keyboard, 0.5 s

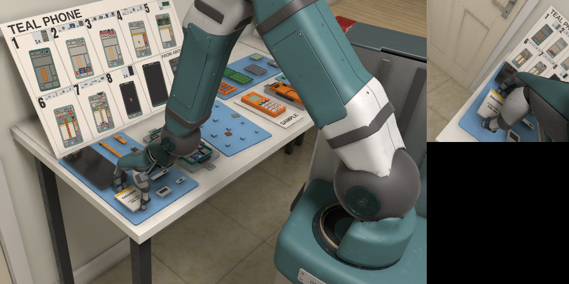R -135 685 741, -6 100 -6, -74 0 67, 61, tips 15 9 124, 21 85 126, 4 85 125. Base. Camera 1507, 4 58 81, 100 -7 0

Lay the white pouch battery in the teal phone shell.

> r35 x15
